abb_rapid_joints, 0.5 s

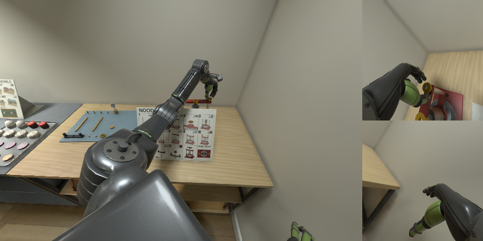R joints 26 47 -90 129 -47 -86 96, 368 -134 71, 58 0 -81, 81 -1 58, 96, tips 15 -12 123, 21 106 124, 4 106 125, -13 107 122, -28 104 102. L joints 57 38 -8 64 36 -85 -6, 622 464 248, -1 0 -100, -100 -7 1, 35, tips 15 -22 124, 24 -71 125, 6 -72 125, -10 -39 63, -22 -40 57. Torso joints 451. Base. Head 51 43. Camera 75 66 646, 46 57 -68, 78 -63 0
T_ROB_R: MoveAbsJ [26.4,46.6,-90.3,129.3,-46.8,-85.8,96.1], vmax, fine, tool0;
T_ROB_R: g_MoveTo 96.0;
T_ROB_R: Set_thumb [14.9,-12.1,123.0];
T_ROB_R: Set_index [21.1,105.7,124.2];
T_ROB_R: Set_middle [3.9,106.4,125.3];
T_ROB_R: Set_ring [-12.6,106.7,121.6];
T_ROB_R: Set_little [-28.1,104.4,102.2];
T_ROB_L: MoveAbsJ [57.0,37.7,-8.2,64.3,35.8,-84.7,-6.0], vmax, fine, tool0;
T_ROB_L: g_MoveTo 34.6;
T_ROB_L: Set_thumb [15.0,-21.5,124.4];
T_ROB_L: Set_index [23.7,-70.7,125.0];
T_ROB_L: Set_middle [6.0,-71.5,125.1];
T_ROB_L: Set_ring [-10.0,-39.4,63.3];
T_ROB_L: Set_little [-21.6,-39.7,57.2];
Set_torso [451.0];
Set_base [0.0,0.0,0.0];
Set_head [51.3,42.5];

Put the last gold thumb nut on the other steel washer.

T_ROB_R: Set_thumb [14.9,-12.0,123.1];
T_ROB_R: Set_index [21.1,105.6,124.3];
T_ROB_L: MoveAbsJ [54.9,46.2,-2.6,67.1,40.7,-89.3,-9.9], vmax, fine, tool0;
T_ROB_L: g_MoveTo 42.0;
T_ROB_L: Set_thumb [15.1,-18.5,124.4];
T_ROB_L: Set_index [23.7,-75.7,125.0];
T_ROB_L: Set_middle [6.0,-75.5,125.1];
T_ROB_L: Set_ring [-10.0,-40.3,65.4];
T_ROB_L: Set_little [-20.8,-38.7,60.0];
Set_base [0.0,0.1,0.0];
Set_head [51.1,42.4];
